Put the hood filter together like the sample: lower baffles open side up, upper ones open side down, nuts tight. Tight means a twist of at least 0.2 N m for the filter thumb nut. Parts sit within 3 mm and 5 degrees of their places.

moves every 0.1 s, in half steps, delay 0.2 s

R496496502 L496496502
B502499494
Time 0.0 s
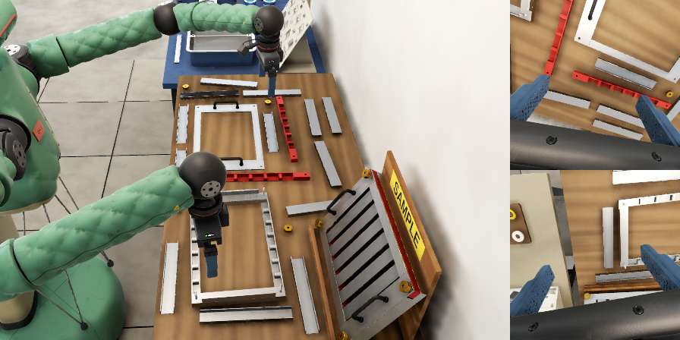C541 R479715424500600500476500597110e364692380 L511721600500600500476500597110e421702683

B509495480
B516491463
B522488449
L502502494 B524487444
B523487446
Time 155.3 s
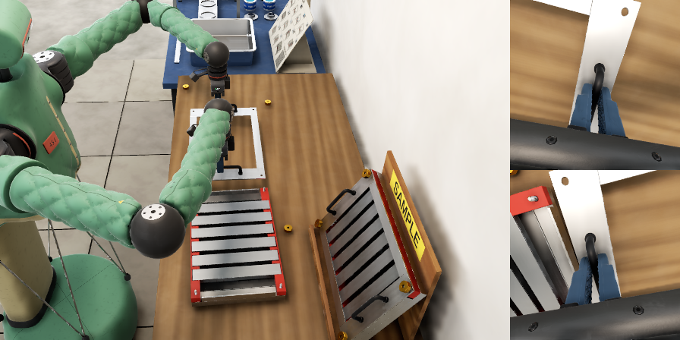C541 R476772554500600500491500600010e449708433 L468772641499600500491500600009e387718740

R499494392498500500500e446510422 L495496393500500500500
R499496392e443512426 L495496393
R499498394500500500500e439512427 L496496395
R499496394e436512430 L497496393498500498500
R499496392e434516432 L495496393
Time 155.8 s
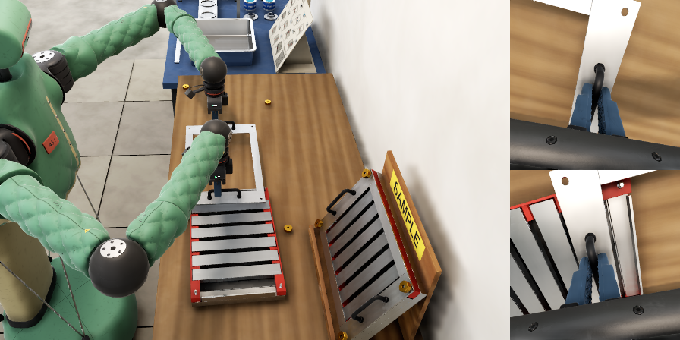C541 R476771523499600500490500600010e430709405 L468771610499600500490500600009e413716723

R497496393498500500500e433512436 L494496395500500500500
R499494394e432512440 L497496393500500500500
R498496396e433512446 L496498395
R499494394e432514450 L496496395
R498494396e434516454 L496496397
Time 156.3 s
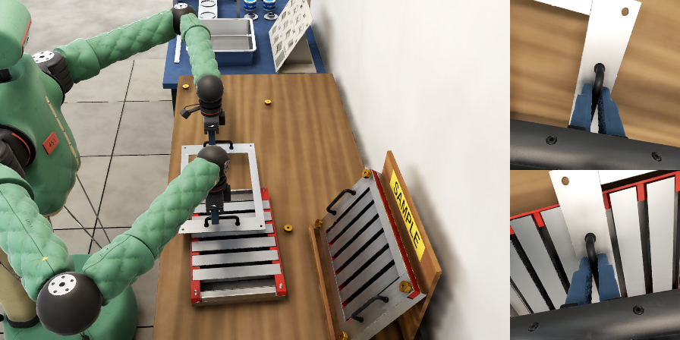C541 R476771497499600500490500599010e414711390 L467771584500600500490500599009e430714708

R500494396498500498500e431512456 L496496395
R500496396e436514463 L496496397500500500500
R498494396e437512467 L496494397
R497494402e439508469 L497494404498500500500
R500496410 L497496412
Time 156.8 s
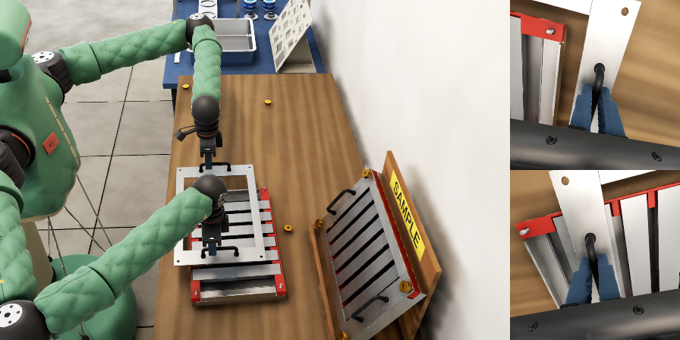C541 R476771467500600500489500599010e389715374 L466771554499600501489499599009e449713678

R499496434 L496498436
R498500457 L498502459
R499498484 L499500484500500498500
hold
hold
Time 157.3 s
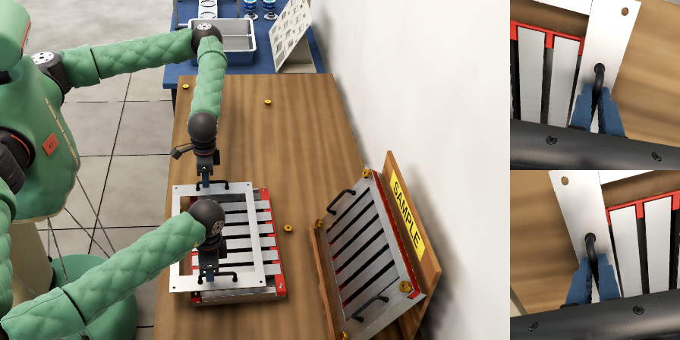C541 R476772451500600500489500599010e379717370 L466772538499600500489500599009e455713664

hold
hold
hold
R499496504500500500500 L497496504
L499496506
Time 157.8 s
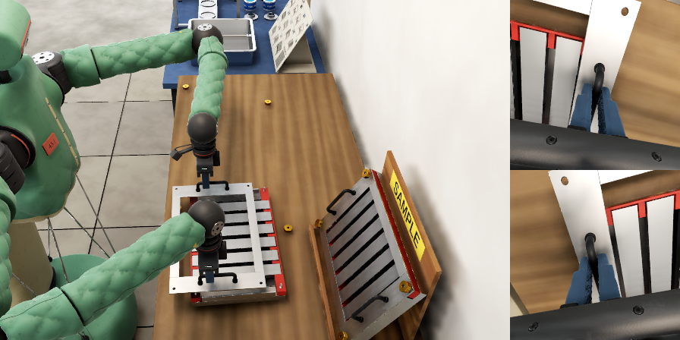C541 R476772450500600500489500599010e379717370 L466772537500600500489500599009e456713663

hold
hold
hold
R514494503 L513494505
R531494506 L531494508
